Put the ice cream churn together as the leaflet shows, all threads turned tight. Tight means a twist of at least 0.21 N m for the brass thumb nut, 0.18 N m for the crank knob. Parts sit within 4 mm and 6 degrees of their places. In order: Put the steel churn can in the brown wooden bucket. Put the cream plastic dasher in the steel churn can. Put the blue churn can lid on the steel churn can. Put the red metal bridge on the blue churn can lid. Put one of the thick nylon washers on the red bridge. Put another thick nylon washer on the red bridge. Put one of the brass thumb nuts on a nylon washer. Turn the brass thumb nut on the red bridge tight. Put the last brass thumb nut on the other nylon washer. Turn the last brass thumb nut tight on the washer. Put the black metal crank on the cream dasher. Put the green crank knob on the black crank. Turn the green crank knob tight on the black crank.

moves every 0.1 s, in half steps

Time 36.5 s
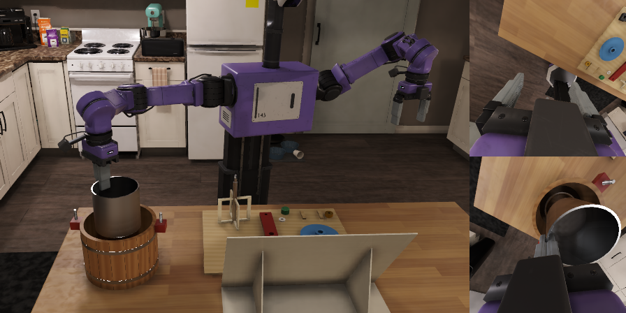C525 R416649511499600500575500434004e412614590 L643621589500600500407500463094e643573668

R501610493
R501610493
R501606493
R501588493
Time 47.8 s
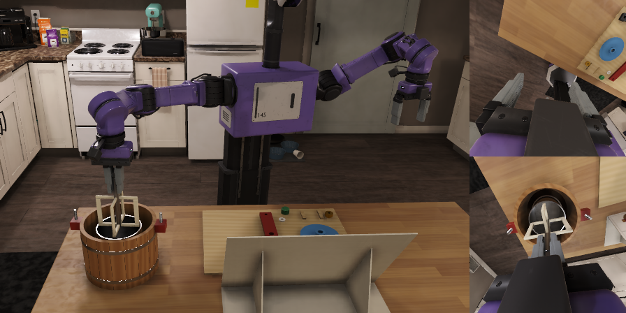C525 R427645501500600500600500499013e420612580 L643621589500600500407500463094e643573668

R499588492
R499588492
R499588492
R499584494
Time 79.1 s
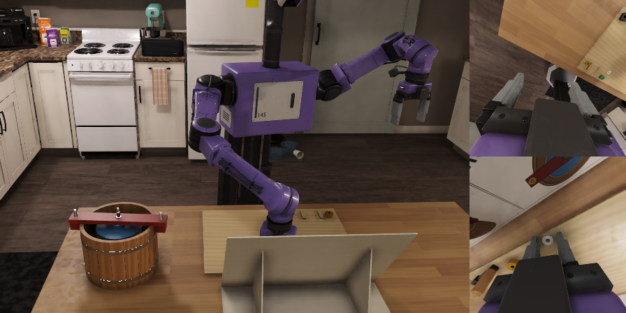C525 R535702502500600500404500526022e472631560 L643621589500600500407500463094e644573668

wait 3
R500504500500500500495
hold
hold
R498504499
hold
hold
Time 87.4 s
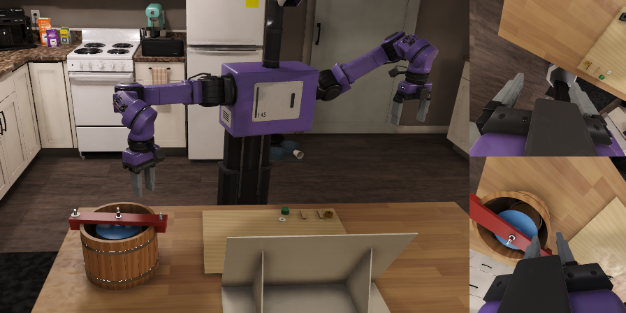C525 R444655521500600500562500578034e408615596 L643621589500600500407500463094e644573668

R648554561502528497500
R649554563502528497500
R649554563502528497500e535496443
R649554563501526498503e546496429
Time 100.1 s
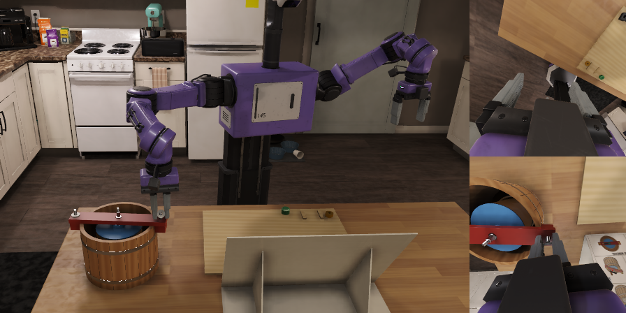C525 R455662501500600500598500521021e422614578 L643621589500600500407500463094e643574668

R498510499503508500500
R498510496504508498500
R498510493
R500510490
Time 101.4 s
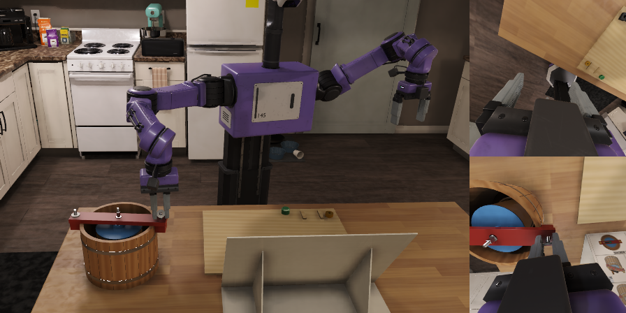C525 R455662502500600500598500519021e422614578 L643621589500600500407500463094e643574668

R507472498
R513468503
R536478519
R562488531
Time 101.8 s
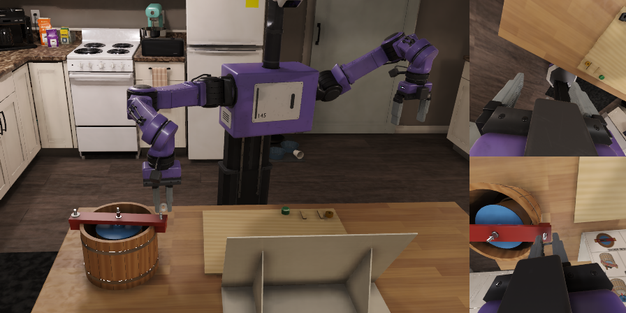C525 R458657503500600500598500519021e422612578 L643621589500600500407500463094e643574668

R586500546
R601510553
R608526557
R608544557e526506474
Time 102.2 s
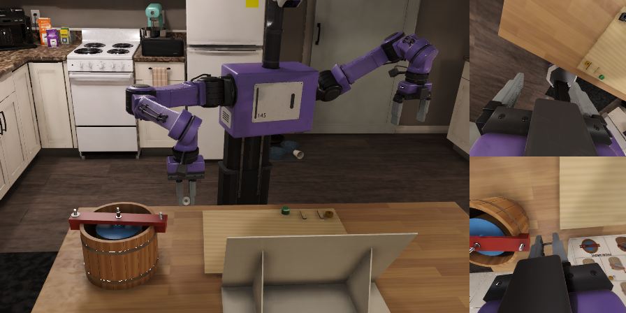C525 R474657511500600500598500519021e421612579 L643621589500600500407500463094e643574668

R602566555e532516469
R594584552
R587598548
R579604542
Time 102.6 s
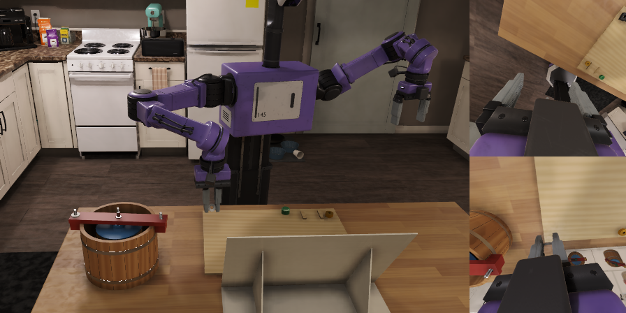C525 R490669521500600500598500519021e423616577 L643621589500600500407500463094e644573668

R562606534
R545606523
R526606513
R512606504
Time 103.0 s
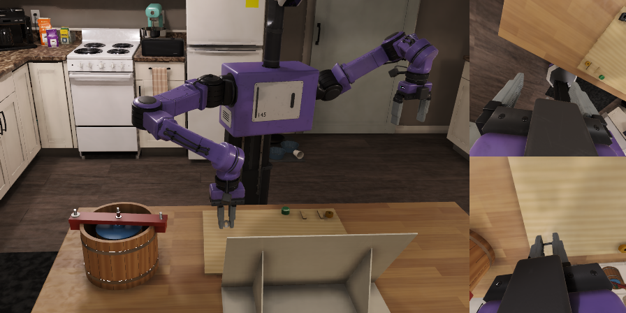C525 R499686526500600500598500519021e426621574 L643621589500600500407500463094e644573668

R503592500
R498574499
R500552500
R498536499500500500513
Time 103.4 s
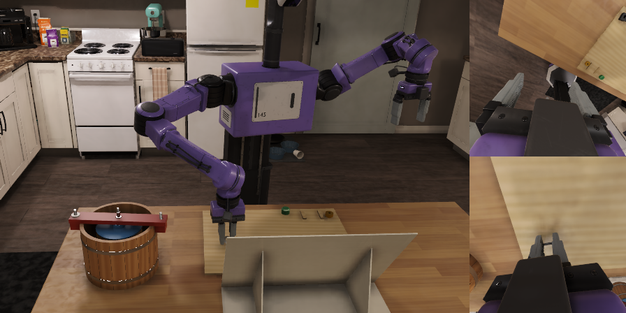C525 R500700527500600500598500519021e428626573 L643621589500600500407500463094e644573668

R500522497
hold
hold
R498502499
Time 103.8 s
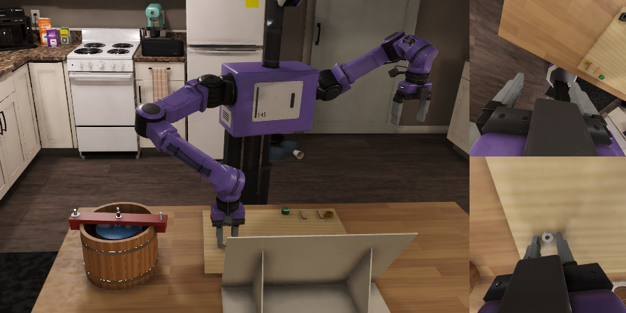C525 R500702526500600500598500519034e429626573 L643621589500600500407500463094e644573668

R498492499
R498478499501500498503
R500462497
R500454497
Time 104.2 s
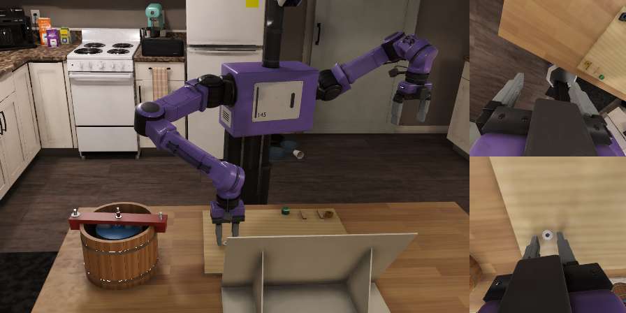C525 R500698526500600500598500519037e428625573 L643621589500600500407500463094e644573668

R500456497
R498466499
R498480499
hold
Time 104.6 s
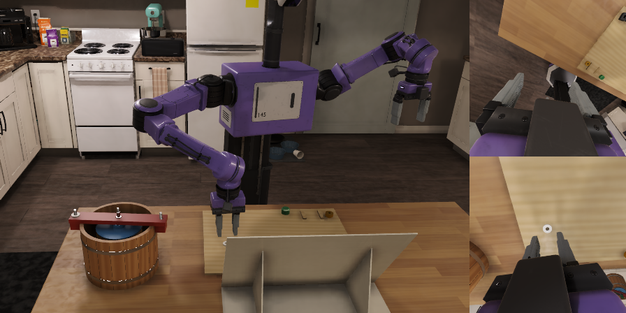C525 R500691526501600500598499519037e427622574 L643621589500600500407500463094e644573668

R500500497
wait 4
R500504500
hold
hold
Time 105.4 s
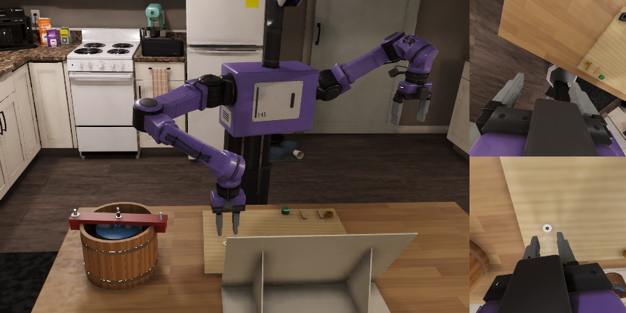C525 R500690527500600500598500519037e427622574 L643621589500600500407500463094e644573668

R498504499
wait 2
R499522502
R499542504e528516481
R499560507
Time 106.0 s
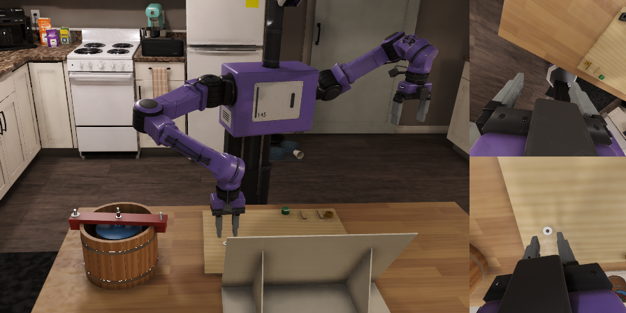C525 R500694527500600500598500519037e427623574 L643621589500600500407500463094e644573668

R499562507
R499552504
R499538502
R500522500
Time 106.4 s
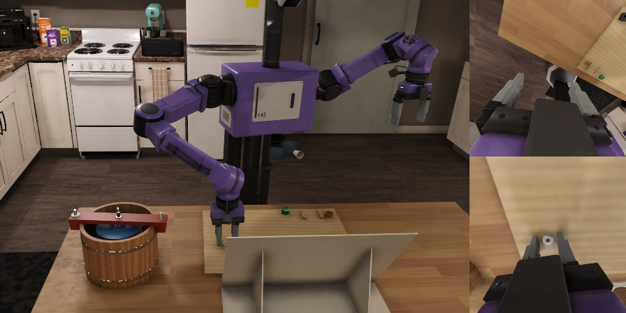C525 R499702528500600500598500519037e427627574 L643621589500600500407500463094e644573668

hold
hold
hold
R500504497502500501481
hold
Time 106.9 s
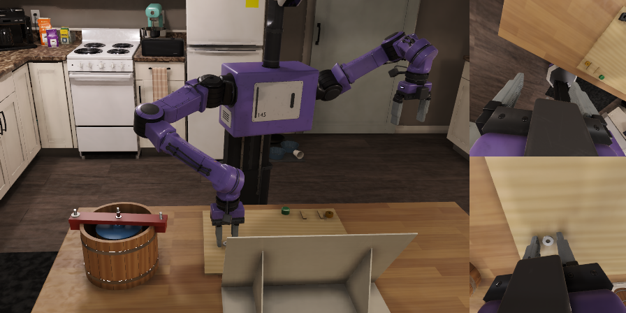C525 R499702528500600500598500519022e428627574 L643621589500600500407500463094e644573668

hold
R500504497501500498495
R498504499501500498495
hold
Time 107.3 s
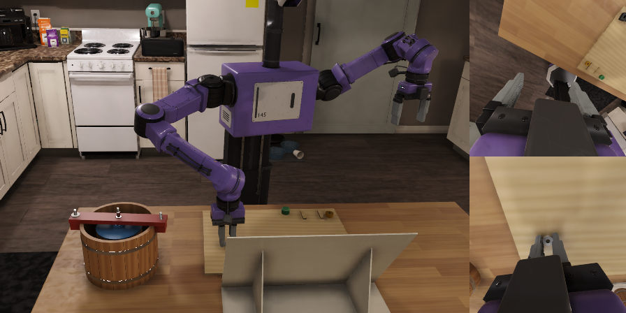C525 R500702528500600501598500519021e428627574 L643621589500600500407500463094e644573668

R498504499
hold
hold
R495486493500500500504
R486466489
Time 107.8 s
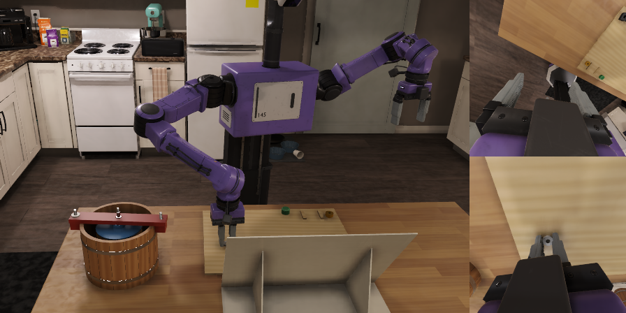C525 R499702528500600501598500519021e428627574 L643621589500600500407500463094e644573668

R466436478
R447416468
R427394457
R416382448
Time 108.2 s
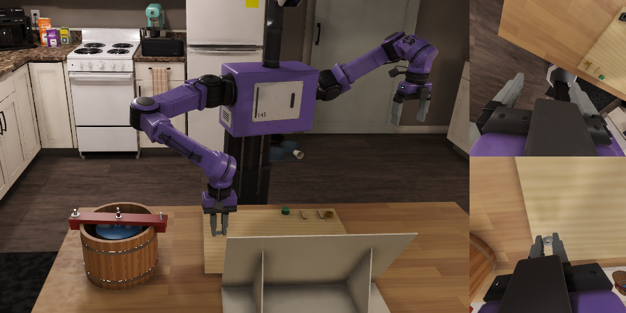C525 R492688524500600500598500518020e423621577 L643621589500600500407500463094e644573668

R410376446
R410376443
R407378444
R402384440
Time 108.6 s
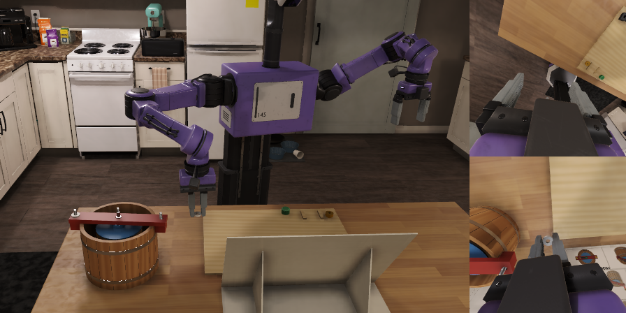C525 R477666515500600500598500518020e419615580 L643621589500600500407500463094e644573668

R397410436
R399438435
R414468444e522484479
R438486456e521490481
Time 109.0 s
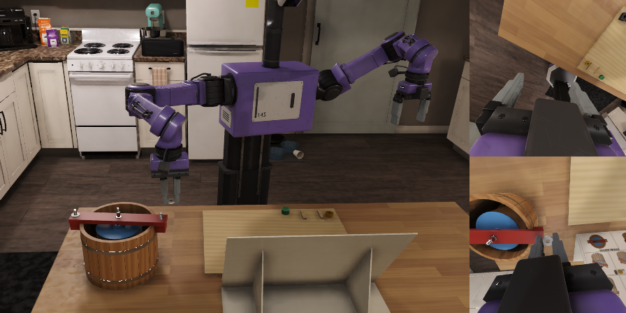C525 R460653506501600500598499518020e420611579 L643621589500600500407500463094e644573668

R466496473e516490487
R484502482
hold
R498504493
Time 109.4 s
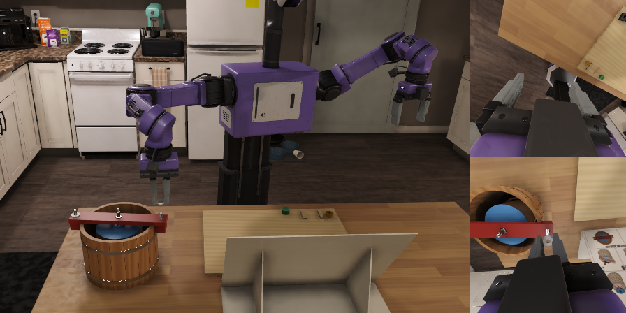C525 R456652503500600500598500518020e422611578 L643621589500600500407500463094e643574668

hold
hold
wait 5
R499504492
hold
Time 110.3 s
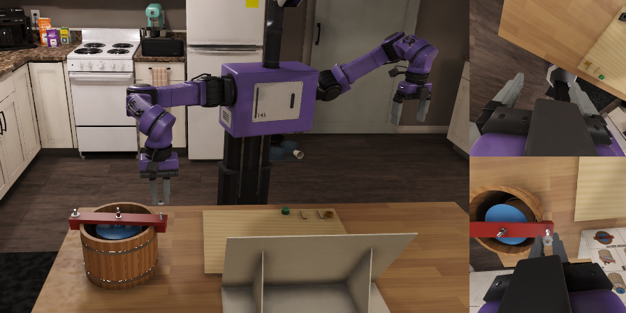C525 R455652502500600500598500518020e422611578 L643621589500600500407500463094e643574668

hold
hold
R501520493
R499536492
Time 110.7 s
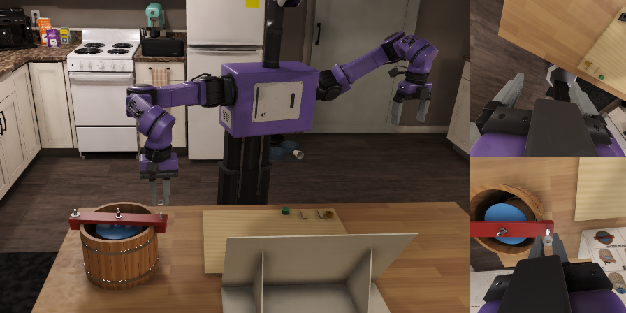C525 R455653502500600500598500518020e422611578 L643621589500600500407500463094e643574668

R499546492
R499546492
R501542493
R499538494
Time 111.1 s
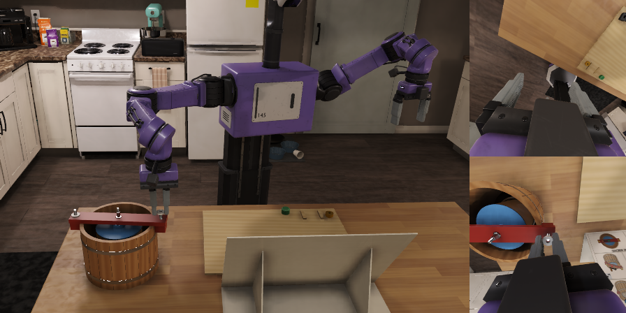C525 R455659502500600500598500518021e422613578 L643621589500600500407500463094e643574668

R499532494
R498536493
R499522492
hold
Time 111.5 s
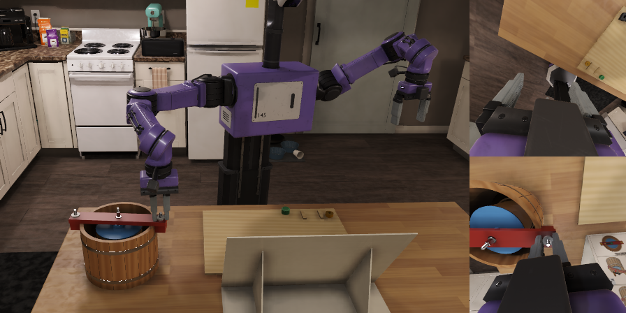C525 R455663502500600500598500518020e422614578 L643621589500600500407500463094e643574668

hold
R499506494501498498514
hold
hold
hold
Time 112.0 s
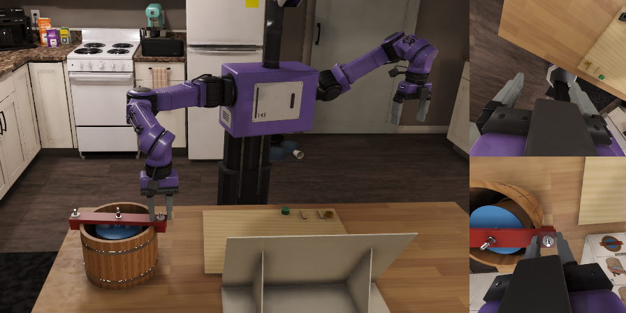C525 R455664502500600500598500519034e422615578 L643621589500600500407500463094e643574668

R499502494
R499486494
R499466494500500500509
R501452493
